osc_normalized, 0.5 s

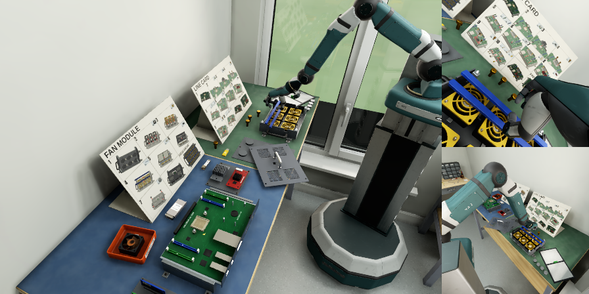R 247 -559 63, 0 -8 -100, 33 -94 7, 13, tips 17 26 106, 18 65 107, 6 44 73. Base. Camera 1377 136 832, -57 -54 -62, -69 73 0

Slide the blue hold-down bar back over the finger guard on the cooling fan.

[-0.008, 0.006, -0.123, 0.013, -0.005, -0.014, 0.73, 0.000, 0.009, -0.002, -0.001, 0.012, 0.002, -0.001, 0.000, 0.012, 0.000, 0.000, 0.000]
